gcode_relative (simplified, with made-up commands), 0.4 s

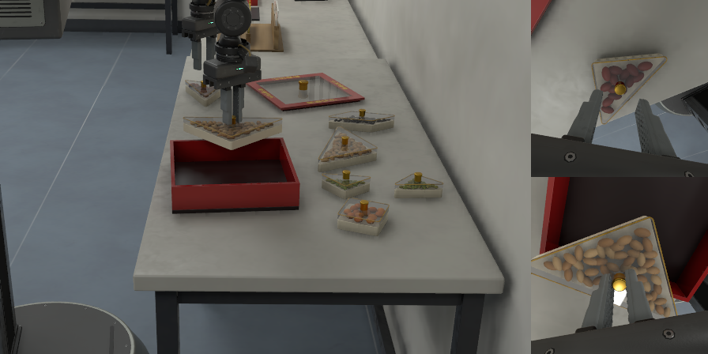R 459 -210 114, 0 1 -100, -86 -50 -1, 15. L 441 258 92, 0 0 -100, -72 -69 0, 38. Base. Camera 273 -1822 691, 14 90 -40, 99 -15 2

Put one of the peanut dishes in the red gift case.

T1 G91 G1 X-5.9 Y-12.0 Z-4.1 A0.3 B-0.1 C3.7 S9.0
